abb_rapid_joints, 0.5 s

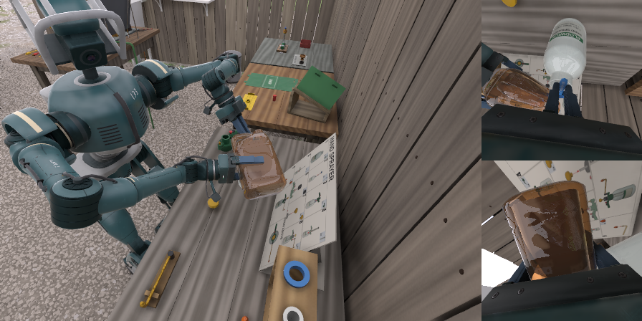R joints 98 14 -115 103 -16 -51 -132, 553 115 218, 78 63 -4, -22 22 -95, 90. L joints 96 65 -78 134 -111 88 70, 442 233 235, 61 1 -79, -3 100 -1, 11. Torso joints 303. Base. Camera 774 -383 746, -36 64 -68, 86 51 3
T_ROB_R: MoveAbsJ [97.6,14.2,-115.2,102.8,-15.6,-50.9,-132.3], vmax, fine, tool0;
T_ROB_R: g_MoveTo 90.0;
T_ROB_L: MoveAbsJ [96.0,64.6,-77.6,133.7,-111.3,88.0,70.0], vmax, fine, tool0;
T_ROB_L: g_MoveTo 10.9;
Set_torso [302.8];
Set_base [0.0,0.0,0.0];

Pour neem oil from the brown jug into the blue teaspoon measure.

T_ROB_R: MoveAbsJ [98.0,14.4,-115.2,103.2,-15.6,-51.0,-132.6], vmax, fine, tool0;
T_ROB_R: g_MoveTo 80.0;
T_ROB_L: MoveAbsJ [96.1,64.6,-77.6,133.9,-111.3,88.1,70.1], vmax, fine, tool0;
T_ROB_L: g_MoveTo 0.0;
